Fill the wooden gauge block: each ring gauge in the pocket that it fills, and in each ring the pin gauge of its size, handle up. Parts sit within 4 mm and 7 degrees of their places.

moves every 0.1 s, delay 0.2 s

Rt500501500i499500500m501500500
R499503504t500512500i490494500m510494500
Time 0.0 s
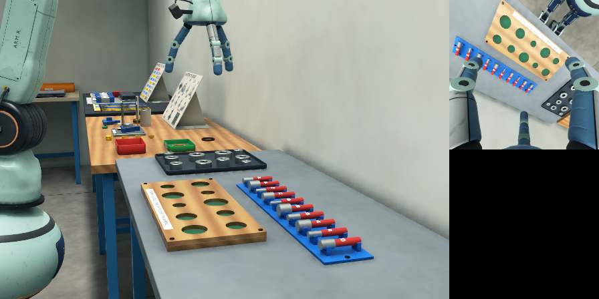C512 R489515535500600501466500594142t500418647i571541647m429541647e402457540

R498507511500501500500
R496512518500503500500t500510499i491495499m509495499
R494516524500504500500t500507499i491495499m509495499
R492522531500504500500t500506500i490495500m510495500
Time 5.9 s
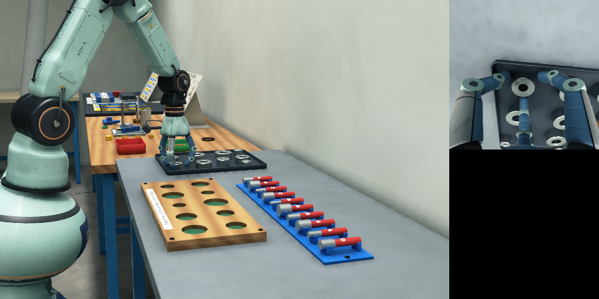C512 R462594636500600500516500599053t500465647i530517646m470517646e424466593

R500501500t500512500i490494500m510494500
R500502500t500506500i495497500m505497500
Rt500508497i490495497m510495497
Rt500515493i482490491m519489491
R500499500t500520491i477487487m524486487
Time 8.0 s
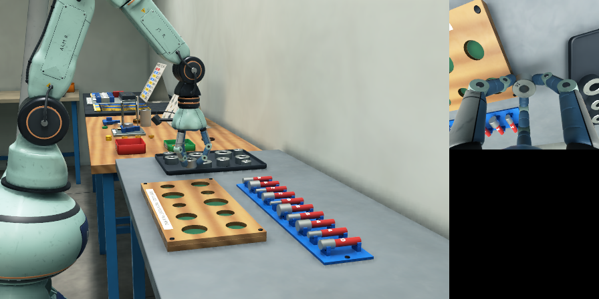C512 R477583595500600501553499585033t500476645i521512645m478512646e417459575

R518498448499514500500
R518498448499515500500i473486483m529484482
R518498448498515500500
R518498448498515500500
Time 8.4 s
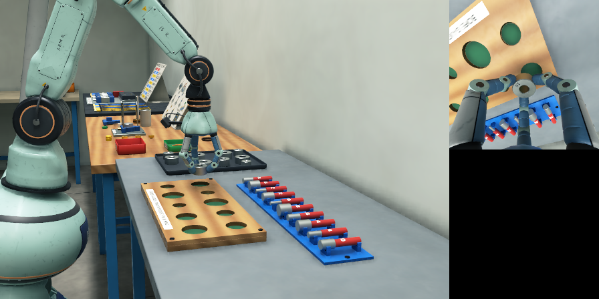C512 R484582573499600501570500571033t500476645i521512645m478512646e420460570

R518498448499514500500
R518498448499514499500
R517498448499515499500
R517498450499514500500
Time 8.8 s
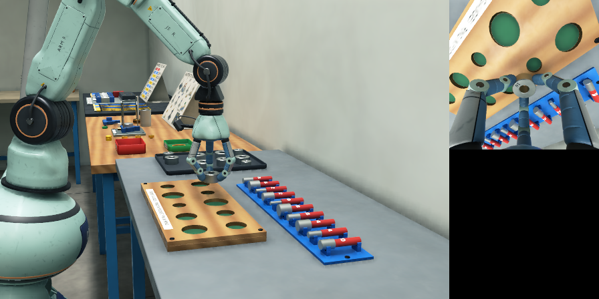C512 R492581550499600501584500554033t500476645i521512645m478512646e427463565

R516499455499513500500
R513499462499511500500
R509499473499508500500i472486483m530484481
R506499484499505500500
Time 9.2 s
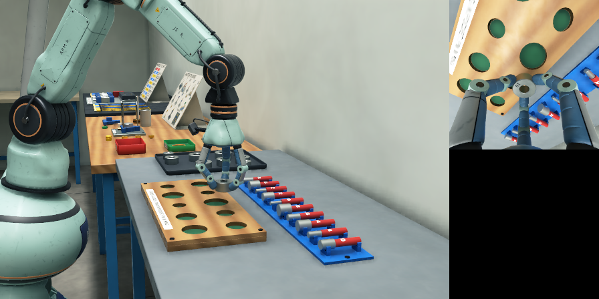C512 R500580529500600501594500535033t500476645i521512645m478512646e435467557

R503499492
hold
hold
hold
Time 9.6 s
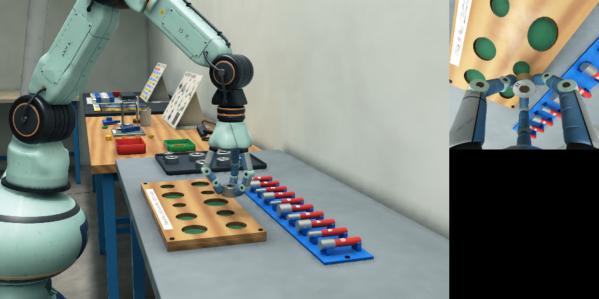C512 R503580520499600500596501527033t500476645i521512645m478512646e438469553

hold
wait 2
R498504501
R496509501500500499500
R495513501
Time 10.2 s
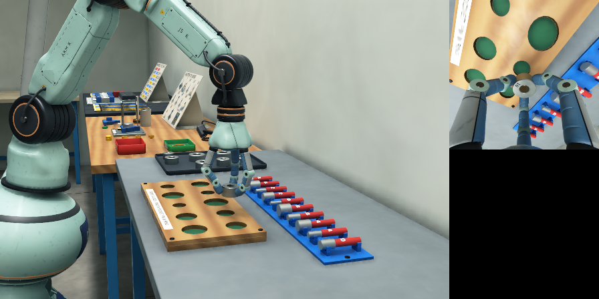C512 R502580520500600500596500527033t500476645i521512645m478512646e438469553

R494515501499500499500
R495515502
R497512501
R499510500
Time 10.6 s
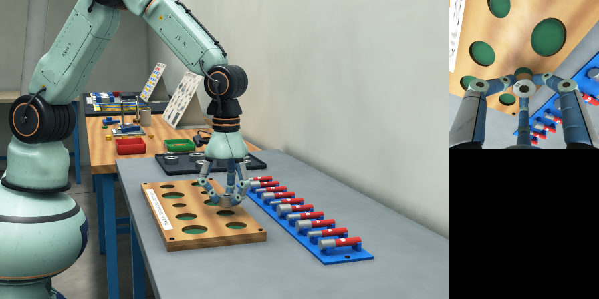C512 R500586520501600499596499527033t500476645i521512645m478512646e438470553

R500508500
R500506500
R500505500
hold
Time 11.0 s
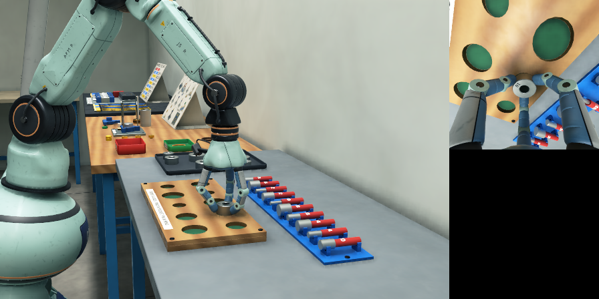C512 R500591521501600499596499527033t500476645i521512645m478512646e440471552

Ri471487483
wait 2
Rt500511496i484493493m517491492
Rt500499500i499500500m501500500
R500501500t500498500i502501500m498501500
R500500500t500496500i503502500m497502500
R500495500t500493500i506504500m494503500
R500489502t500492501i507504501m494504501
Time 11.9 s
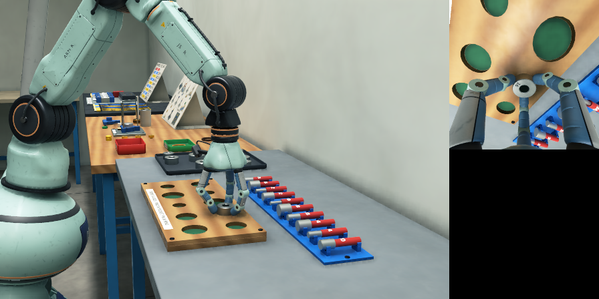C512 R500591521501600499596499527037t500474646i522512645m476513646e441472552

R498482510t500495501i505503501m496503501
R497480520500499500500
R495485535500498500500t500499500
R494492546500498500500
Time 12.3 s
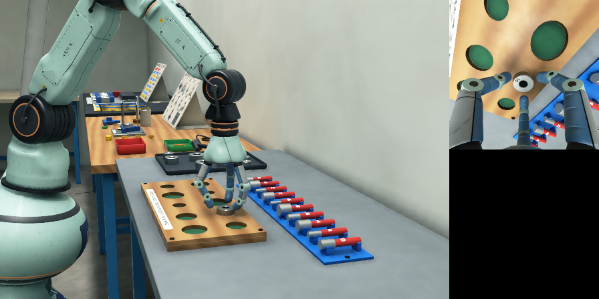C512 R500587522501600499596499527051t500467646i529516646m471517647e438470554

R494496552500498500500
R493497553501498500500
R493497553501498501500
R493498552501498501500
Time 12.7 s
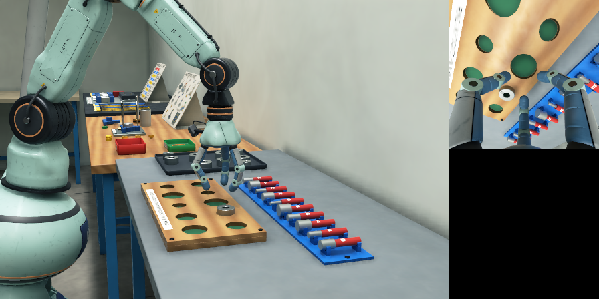C512 R497582541501600498595499530053t500466646i530517646m470517647e431465562

R493499553501497500500
R494499552501497500500
R493499552501498500500
R493500553501498500500
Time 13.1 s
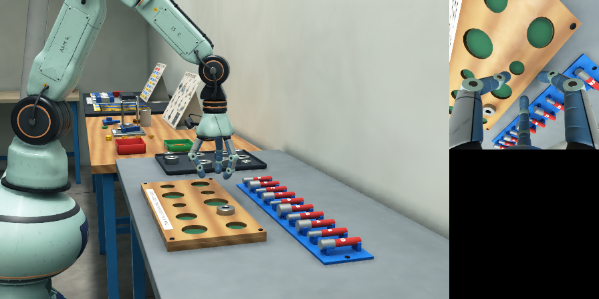C512 R494581564501600498594500534053t500466646i530517646m470517647e426462569

R494500553501498500500
R494501553501498500500
R494501553501498500500
R493502553502498501500
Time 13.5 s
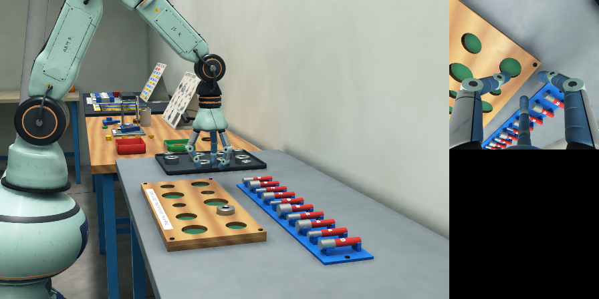C512 R490581587501600498593500536053t500466646i530517646m470517647e425462574

R493503553502497501500
R494503553501497500500
R494504553501498500500
R494505551501498500500
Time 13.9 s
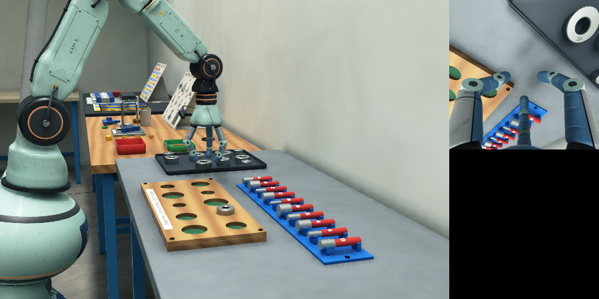C512 R487582611500600499592500540053t500466646i530517646m470517647e426464581

R495505544501498500500
R496504536
R497503526501499500500
R498503518
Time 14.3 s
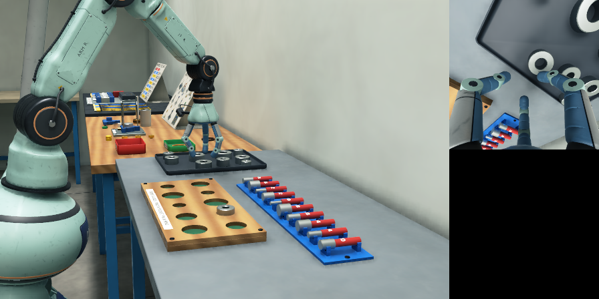C512 R484584632501600499590500543053t500466646i530517646m470517647e429468590

R499502509
hold
R500500500
hold
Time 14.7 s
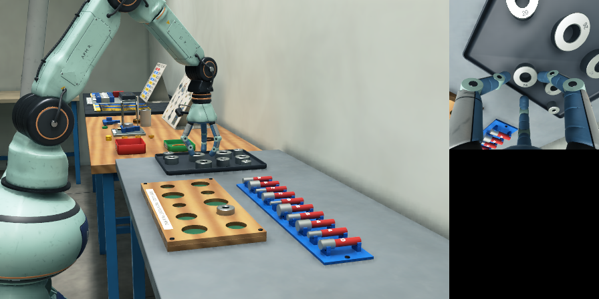C512 R483585641501600499590500543053t500466646i530517646m470517647e431470594

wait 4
R500502500500501500500t500494500i505503500m495503500
R501504500500502501500
R502509501500505501500
R502513501500507500500
